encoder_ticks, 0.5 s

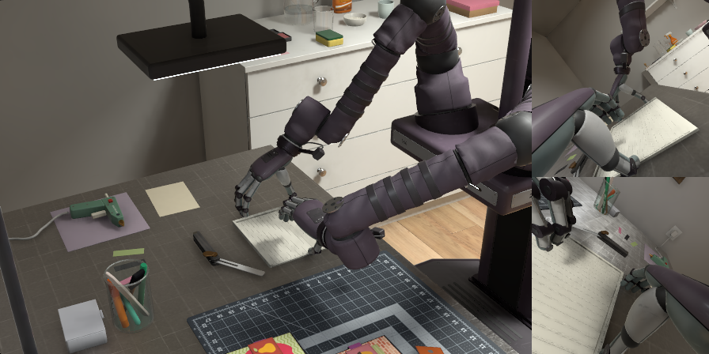R joints -55 63 -49 118 -14 -16 47, 615 -111 16, 4 -1 -100, 100 -6 4, 114, tips 12 -21 137, 21 110 140, 4 109 141, -13 110 136, -28 111 118. L joints 34 64 41 76 22 59 -112, 618 67 45, 1 -62 -78, -1 78 -62, 72, tips 15 1 139, 21 -85 141, 4 -86 140, -13 -86 136, -27 -89 121. Torso joints 460. Camera 1261 1219 923, -38 -79 -49, -89 45 -4
1423,2766,1488,3395,1888,1867,2588,114,12,-21,137,21,110,140,4,109,141,-13,110,136,-28,111,118,2430,2772,2517,2912,2294,2724,776,72,15,1,139,21,-85,141,4,-86,140,-13,-86,136,-27,-89,121,460

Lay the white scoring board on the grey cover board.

1432,2759,1490,3397,1880,1854,2581,111,18,-20,138,25,104,142,4,109,141,-13,110,136,-28,111,118,2438,2780,2522,2904,2296,2741,772,55,14,-9,139,21,-86,140,4,-86,140,-13,-86,136,-27,-89,121,459
